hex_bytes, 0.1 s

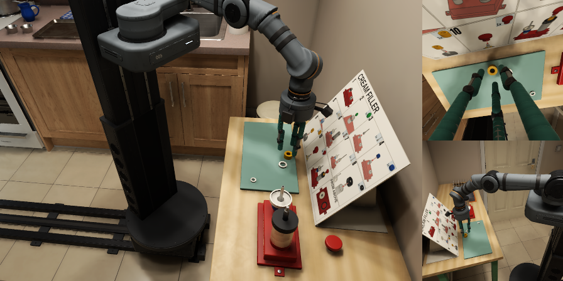R 241 696 756, 0 100 0, 42 -1 -91, 42. Base. Camera 1615, -2 66 75, 100 2 0

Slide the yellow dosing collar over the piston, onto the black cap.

80780B841800800800AC8800800800
